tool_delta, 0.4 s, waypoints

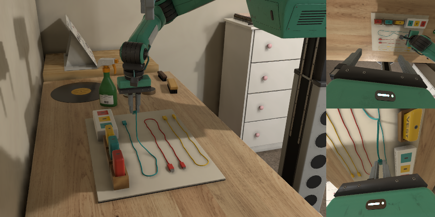R -102 469 1066, -2 100 6, -96 -1 -27, 12. L -40 103 841, 0 100 0, -14 0 99, 110. Base. Camera 591, 0 40 92, 100 0 0

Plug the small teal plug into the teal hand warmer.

R582521467500555500488 L500500500500500500500 B500500500
